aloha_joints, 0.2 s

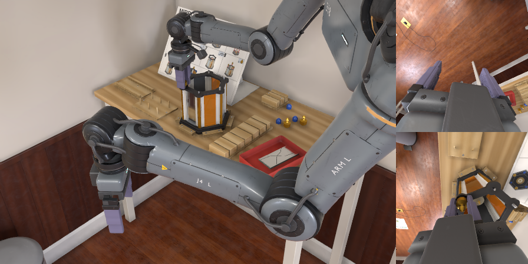R joints 17 19 44 63 -24 -88 2, 417 -613 174, -1 0 -100, -42 -91 0, 26. L joints 16 -6 -21 85 1 -103 21, 496 64 246, 0 0 -100, 0 -100 0, 94. Torso joints 656. Base. Camera 282 712 917, 6 -81 -58, -100 -5 -3
[0.287, -0.111, -0.371, 1.488, 0.014, -1.796, 0.373, 1.00, 0.300, 0.331, 0.764, 1.097, -0.427, -1.539, 0.043, 0.27, 0.656, 0.000, 0.000, 0.000]

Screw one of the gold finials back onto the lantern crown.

[0.287, -0.112, -0.371, 1.488, 0.014, -1.795, 0.373, 1.00, 0.304, 0.302, 0.748, 1.122, -0.172, -1.549, 0.326, 0.25, 0.656, 0.000, 0.000, 0.000]
